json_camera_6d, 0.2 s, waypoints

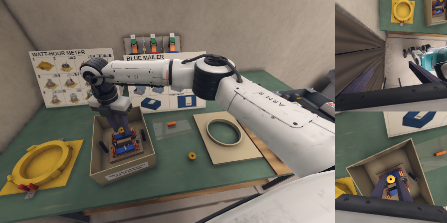R -192 76 518, 0 72 70, 98 14 -15, 36. L -499 188 -85, 0 72 69, 94 -24 25, 128. Base. Head -20 44. Camera 489, 0 -72 -69
{"right": {"position": [-0.192, 0.076, 0.518], "rotation": [0.202, -0.684, 0.701, 0.979, 0.140, -0.146], "gripper": 0.036}, "left": {"position": [-0.499, 0.188, -0.085], "rotation": [-0.343, -0.652, 0.676, 0.939, -0.238, 0.247], "gripper": 0.128}, "base": [0.000, 0.000, 0.000], "head": [-0.350, 0.768]}

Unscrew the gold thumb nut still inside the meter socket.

{"right": {"position": [-0.192, 0.076, 0.519], "rotation": [0.658, -0.524, 0.541, 0.753, 0.462, -0.469], "gripper": 0.036}, "left": {"position": [-0.499, 0.187, -0.084], "rotation": [-0.343, -0.652, 0.676, 0.939, -0.238, 0.247], "gripper": 0.128}, "base": [0.000, 0.000, -0.001], "head": [-0.345, 0.767]}
